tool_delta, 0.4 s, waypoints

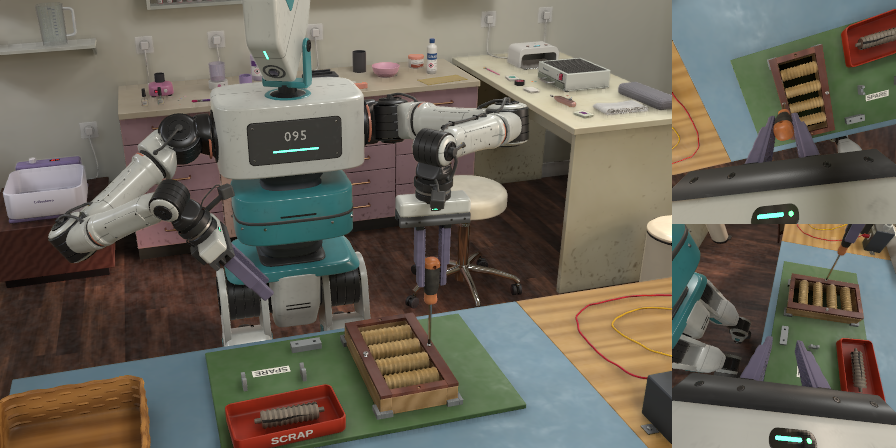R -163 760 1365, 60 79 15, 24 0 -97, 43. L 161 721 1312, 0 100 -1, -99 0 -13, 29. Base. Camera 927, -1 42 91, 100 3 0

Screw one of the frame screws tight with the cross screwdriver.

R500500500 L500500505500499565471 B500500500
